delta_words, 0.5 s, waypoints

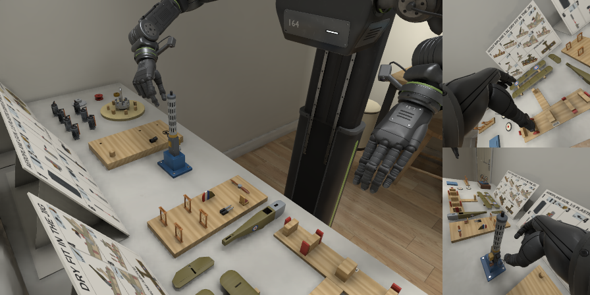R -156 377 816, 40 90 -19, -23 -11 -97, 24, tips 13 14 104, 13 65 105, 5 36 62, -8 34 55, -18 33 50. L 272 307 425, 0 100 0, 73 0 68, 81, tips 13 10 103, 18 -89 104, 3 -90 105, -11 -90 102, -24 -88 86. Base. Camera 1384, 2 54 84, 100 -4 0

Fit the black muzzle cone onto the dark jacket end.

R left 30 down 100 away 50 tipnear 1 ccw 33 tipleft 16 open 1t500500500i500501500m500500500r500500500l500500500 L right 0
